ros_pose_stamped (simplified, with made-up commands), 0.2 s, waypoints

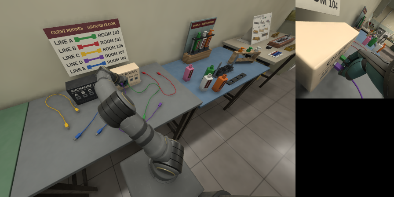R 592 -8 69, 28 3 -96, 10 -100 0, 7, tips 12 29 104, 16 51 105, 3 46 104. Base. Camera 5 120 579, 57 -32 -75, -49 -87 0
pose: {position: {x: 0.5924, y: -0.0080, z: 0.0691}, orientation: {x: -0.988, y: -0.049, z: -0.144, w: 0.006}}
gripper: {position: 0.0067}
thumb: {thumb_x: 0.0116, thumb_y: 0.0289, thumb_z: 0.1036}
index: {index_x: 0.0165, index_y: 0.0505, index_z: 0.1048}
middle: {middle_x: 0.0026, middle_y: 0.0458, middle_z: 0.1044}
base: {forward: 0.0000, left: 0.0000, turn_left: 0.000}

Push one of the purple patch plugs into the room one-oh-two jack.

pose: {position: {x: 0.6033, y: -0.0050, z: 0.0691}, orientation: {x: -0.988, y: -0.053, z: -0.148, w: 0.007}}
gripper: {position: 0.0000}
thumb: {thumb_x: 0.0189, thumb_y: 0.0658, thumb_z: 0.0810}
index: {index_x: 0.0165, index_y: 0.0244, index_z: 0.0911}
middle: {middle_x: 0.0044, middle_y: 0.0320, middle_z: 0.0966}
base: {forward: 0.0001, left: 0.0000, turn_left: 0.000}
